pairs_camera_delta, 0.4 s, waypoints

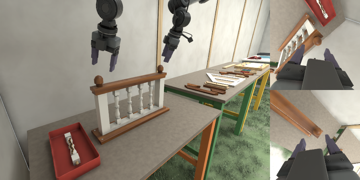R 180 -195 781, -24 76 60, 2 -62 79, 70. L -131 -105 546, -25 76 60, -92 -38 10, 70. Base. Camera 451, -2 -94 -33

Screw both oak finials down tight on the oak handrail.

done
